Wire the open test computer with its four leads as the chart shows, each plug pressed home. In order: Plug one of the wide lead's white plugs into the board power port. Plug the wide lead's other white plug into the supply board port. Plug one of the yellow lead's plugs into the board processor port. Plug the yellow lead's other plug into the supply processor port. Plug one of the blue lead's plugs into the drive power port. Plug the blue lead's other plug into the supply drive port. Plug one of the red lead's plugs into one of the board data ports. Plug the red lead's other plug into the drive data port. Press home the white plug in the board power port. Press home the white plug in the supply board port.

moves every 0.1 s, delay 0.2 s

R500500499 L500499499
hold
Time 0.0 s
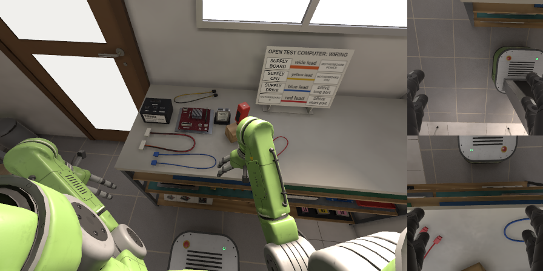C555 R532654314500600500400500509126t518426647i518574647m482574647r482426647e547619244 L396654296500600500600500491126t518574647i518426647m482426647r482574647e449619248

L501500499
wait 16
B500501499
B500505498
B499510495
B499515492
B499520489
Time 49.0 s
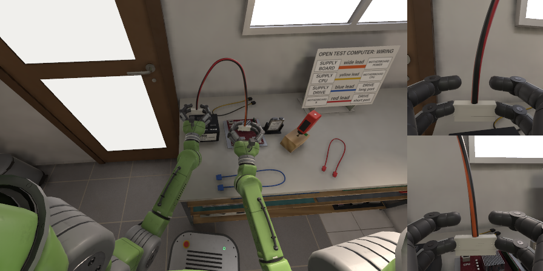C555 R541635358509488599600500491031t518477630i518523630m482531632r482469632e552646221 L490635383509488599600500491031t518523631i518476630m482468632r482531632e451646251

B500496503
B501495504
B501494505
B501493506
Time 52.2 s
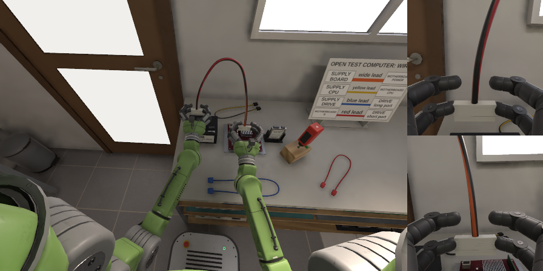C555 R541635358509488599600500491031t518477630i518523630m482531632r482469632e551646221 L491634383509488599600500491031t518523631i518476630m482468632r482531632e451646252

B502491507
B501492506
B500495504
B501497503
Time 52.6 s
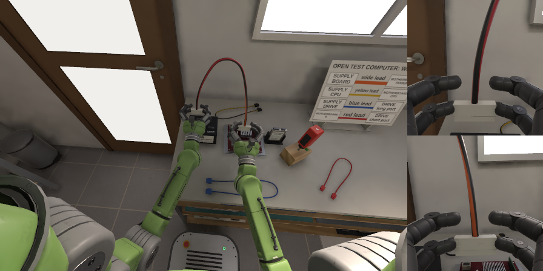C555 R541635358509488599600500491031t518477630i518523630m482531632r482469632e552646221 L491634383509488599600500491031t518523631i518476630m482468632r482531632e451646252

hold
hold
hold
hold
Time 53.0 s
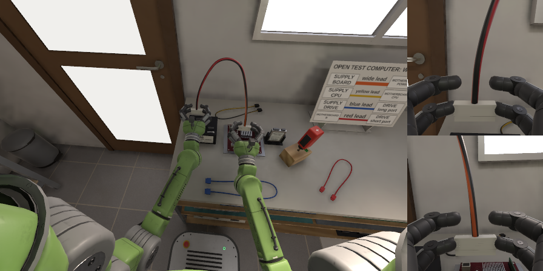C555 R541635358509488599600500491031t518477630i518523630m482531632r482469632e552646221 L490634383509488599600500491031t518523631i518476630m482468632r482531632e452646252

hold
hold
hold
hold
hold
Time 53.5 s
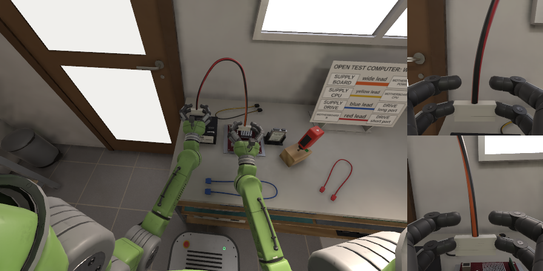C555 R541635358509488599600500491031t518477630i518523630m482531632r482469632e552646221 L491634383509488599600500491031t518523631i518476630m482468632r482531632e452646252

hold
hold
hold
hold
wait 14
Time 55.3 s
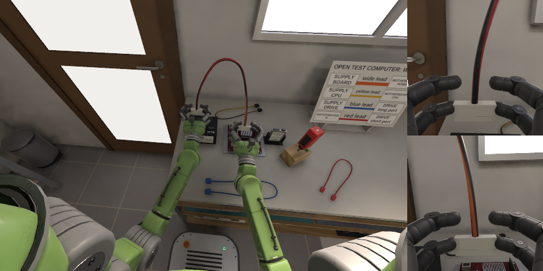C555 R541635358509488599600500491031t518477630i518523630m482531632r482469632e552646221 L491634383509488599600500491031t518523631i518476630m482468632r482531632e452646252

hold
hold
hold
hold
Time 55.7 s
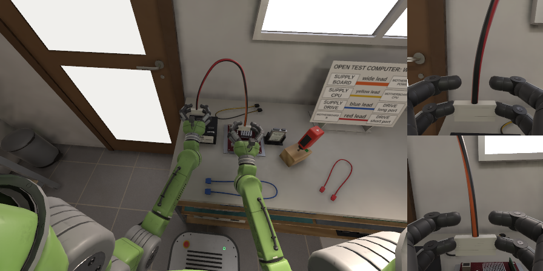C555 R541635358509488599600500491031t518477630i518523630m482531632r482469632e552646221 L491635383509488599600500491031t518523631i518476630m482468632r482531632e452646252

hold
hold
hold
hold
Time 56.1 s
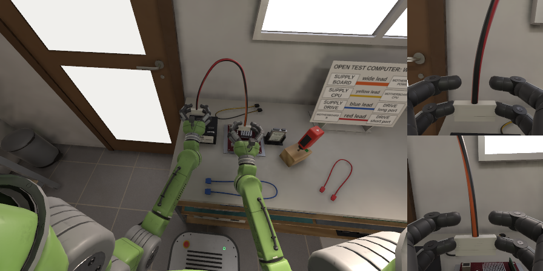C555 R541635358509488599600500491031t518477630i518523630m482531632r482469632e552646221 L491635383509488599600500491031t518523631i518476630m482468632r482531632e452646252

hold
hold
hold
hold
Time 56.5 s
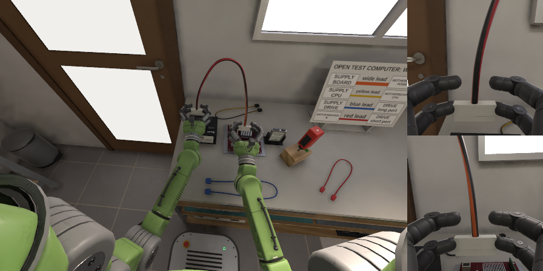C555 R541635358509488599600500491031t518477630i518523630m482531632r482469632e552646221 L491635383509488599600500491031t518523631i518476630m482468632r482531632e452646252

hold
hold
hold
hold
hold
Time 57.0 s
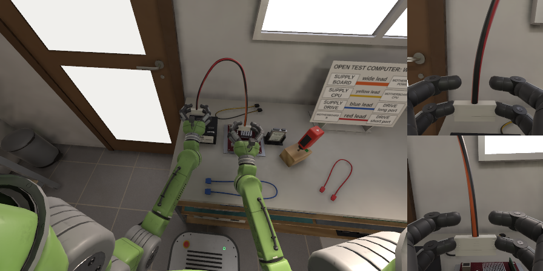C555 R541635358509488599600500491031t518477630i518523630m482531632r482469632e552646221 L491635383509488599600500491031t518523631i518476630m482468632r482531632e452646252

hold
hold
hold
hold
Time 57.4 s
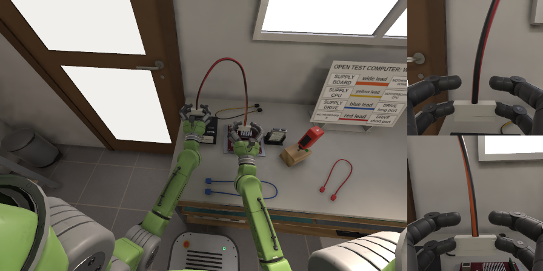C555 R541635358509488599600500491031t518477630i518523630m482531632r482469632e552646221 L491635383509488599600500491031t518523631i518476630m482468632r482531632e452646252

hold
hold
hold
hold
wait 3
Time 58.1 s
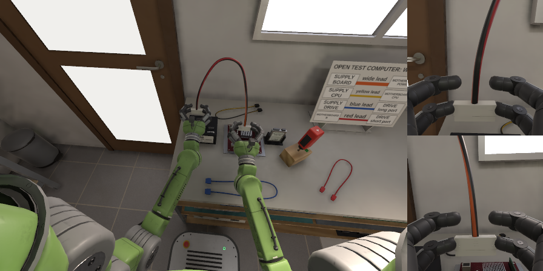C555 R541635358509488599600500491031t518477630i518523630m482531632r482469632e552646221 L491635383509488599600500491031t518523631i518476630m482468632r482531632e452646252

hold
hold
hold
hold
hold
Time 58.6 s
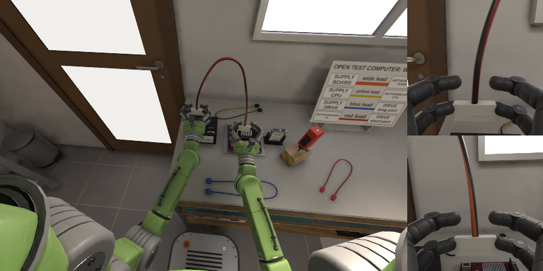C555 R541635358509488599600500491031t518477630i518523630m482531632r482469632e552646221 L491635383509488599600500491031t518523631i518476630m482468632r482531632e452646252

hold
hold
hold
hold
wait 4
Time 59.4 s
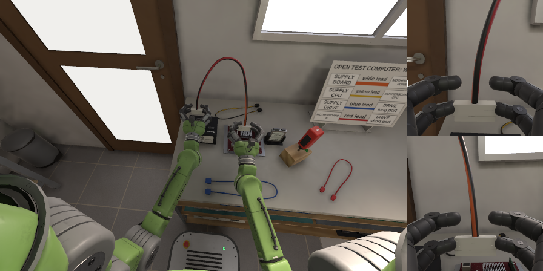C555 R541635358509488599600500491031t518477630i518523630m482531632r482469632e552646221 L491635383509488599600500491031t518523631i518476630m482468632r482531632e452646252

hold
hold
hold
hold
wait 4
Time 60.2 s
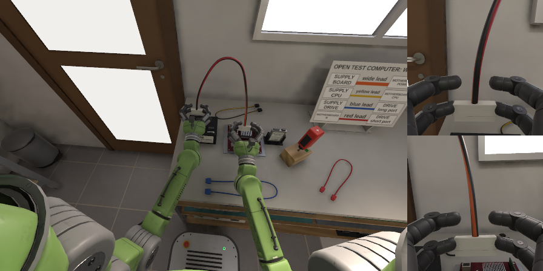C555 R541635358509488599600500491031t518477630i518523630m482531632r482469632e552646221 L491635383509488599600500491031t518523631i518476630m482468632r482531632e452646252

hold
hold
hold
hold
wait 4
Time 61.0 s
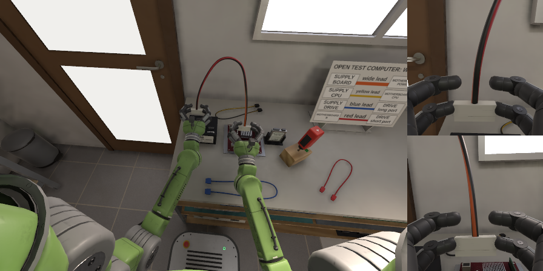C555 R541635358509488599600500491031t518477630i518523630m482531632r482469632e552646221 L491635383509488599600500491031t518523631i518476630m482468632r482531632e452646252

hold
hold
hold
hold
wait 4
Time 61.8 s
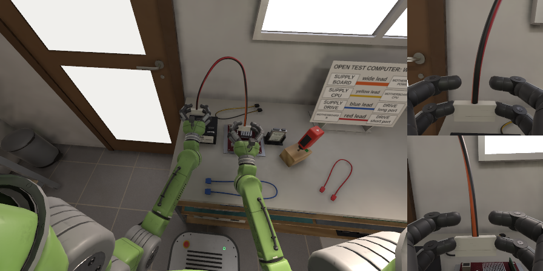C555 R541635358509488599600500491031t518477630i518523630m482531632r482469632e552646221 L491635383509488599600500491031t518523631i518476630m482468632r482531632e452646252

hold
hold
hold
hold
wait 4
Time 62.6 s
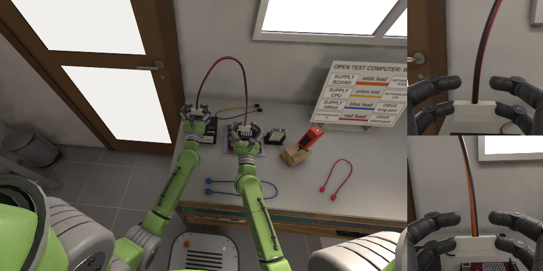C555 R541635358509488599600500491031t518477630i518523630m482531632r482469632e552646221 L491635383509488599600500491031t518523631i518476630m482468632r482531632e452646252

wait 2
R499492501 L499494498
R499483503 L499487496
R498470506503500500500 L498478494502500500500
R498463507507500499500 L498472492505500499500
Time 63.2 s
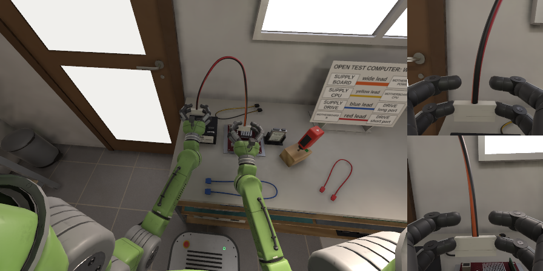C555 R541634358509488599600500491031t518477630i518523630m482531632r482469632e552646221 L490634383509488599600500491031t518523631i518476630m482468632r482531632e452645251

R498466506512501499500 L498474493508500499500
R499477503515501499500 L498481494510500499500
R499484502517500499500 L498485495511500499500
R500487502518500498500 L499486495512500499500
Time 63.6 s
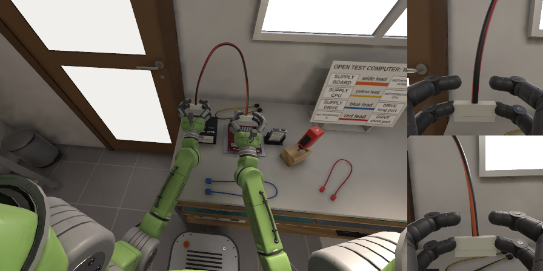C555 R541621362510479597600500490031t518477630i518523630m482531632r482469632e551646226 L490624381509482598600500491031t518523631i518476630m482468632r482531632e451645250

R499487501519500498500 L499487495514500499500
R498487499519500498500 L499488494515500498500
R498487499522500498500 L499487494516500498500
R498486500526500497500 L499486493519500498500
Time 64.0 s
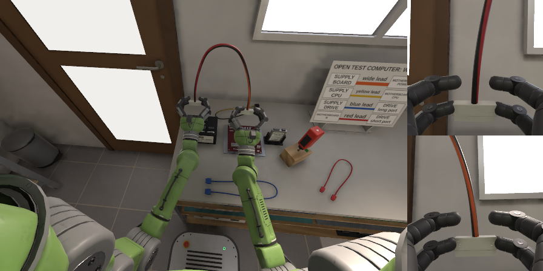C555 R541615362509456589599500490031t518477630i518523630m482531632r482469632e550649231 L489618379508466594600500491031t518523631i518476630m482468632r482531632e451648250

R497486501528499497500 L499487494521501498500
R497486501529499497500 L500487494521501498500
R498488501526500497500 L500488494518501499500
R498488501522500498500 L500489494515500499500
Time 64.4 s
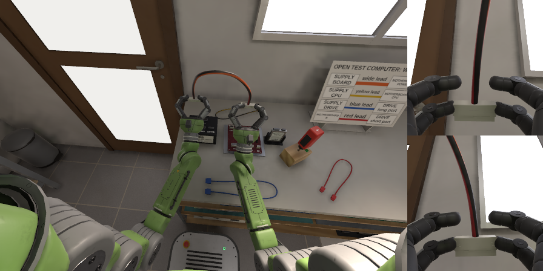C555 R540610362507432573599500490031t518477630i518523630m482531632r482469632e548650242 L489613377507447584600500491031t518523631i518476630m482468632r482531632e453649254

R499489501515500499500 L500490495511500499500
R500489501509500499500 L499491496506500499500
R500491500 L499494497503500500500
hold
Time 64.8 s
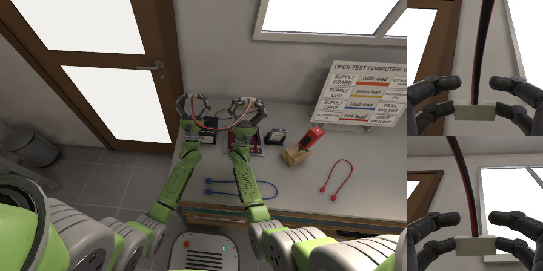C555 R539604362504411545600500491031t518477630i518523630m482531632r482469632e546648258 L489608374506427568600500490031t518523631i518476630m482468632r482531632e455649259

L500498499
hold
hold
hold
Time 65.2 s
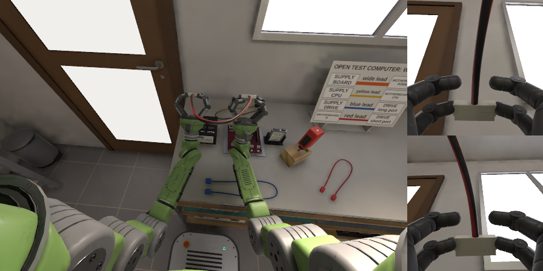C555 R539602362504409542600500491031t518477630i518523630m482531632r482469632e545647260 L488607373507426566600500490031t518523631i518476630m482468632r482531632e455649260

hold
hold
hold
hold
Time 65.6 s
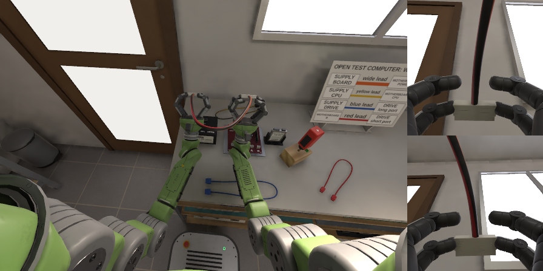C555 R539602362504409542600500491031t518477630i518523630m482531632r482469632e545647260 L488607373506426566600500490031t518523631i518476630m482468632r482531632e455648260

hold
hold
hold
hold
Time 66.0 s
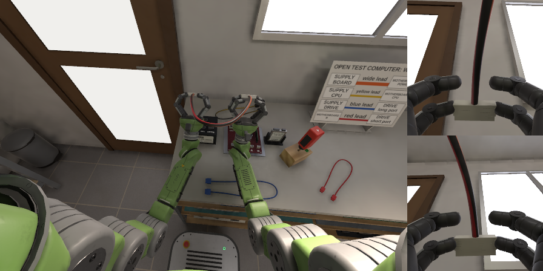C555 R539602362504409542600500491031t518477630i518523630m482531632r482469632e545647260 L488607373506426566600500490031t518523631i518476630m482468632r482531632e455648260

hold
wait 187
R500505496 L500501495
R500512493 L499503492
R501521487496500501500 L499505490497500500500
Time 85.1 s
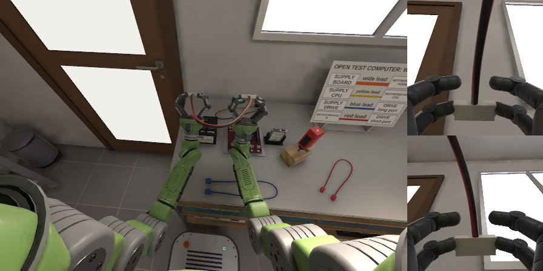C555 R539602362504409542600500491031t518477630i518523630m482531632r482469632e545647260 L488607373506426566600500490031t518523631i518476630m482468632r482531632e455648260

R501524482490500501500 L499505488494500500500
R501525483483500502500 L499505487491500501500
R501522488478500502500 L498506487488500501500
R501522493475500503500 L499511490486500501500
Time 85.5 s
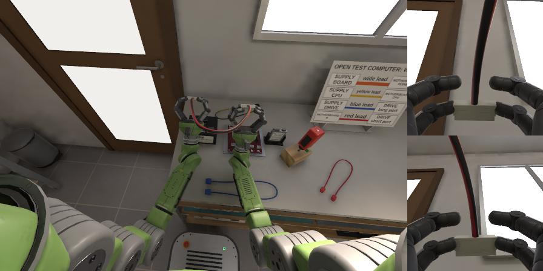C555 R539611357504414551600500490031t518477630i518523630m482531632r482469632e546649253 L488609369507430571600500490031t518523631i518476630m482468632r482531632e453649255

R501525496474500503500 L500518493484500501500
R500527498474500503500 L500523496483500502500
R500528498474500502500 L499524497483500502500
R500529498474500502500 L500524498483500501500
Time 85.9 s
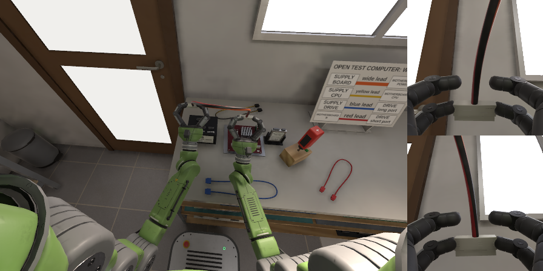C555 R540622356508437577600500490031t518477630i518523630m482531632r482469632e549650235 L488615367508446584600500491031t518523631i518476630m482468632r482531632e449649247

R501530498474500503500 L500525499484500501500
R501534500475500503500 L501526503485501501500
R500538503476500503500 L501526507486501501500
R500543505479500502500 L500523511489500501500
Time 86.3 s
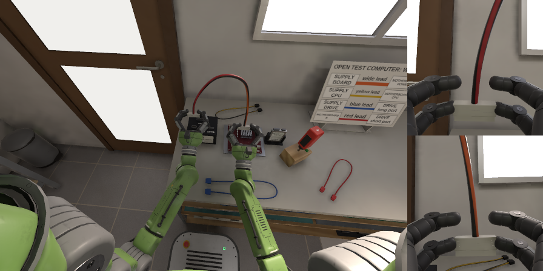C555 R540635357510468594599500490031t518477630i518523630m482531632r482469632e552649224 L488626367509466594600500491031t518523631i518476630m482468632r482531632e446649241

R501545507482500502500 L500519513492500501500
R502542507487500501500 L501515513494500500500
R502534507493500501500 L501512511496500500500
R501524505497500501500 L500508508
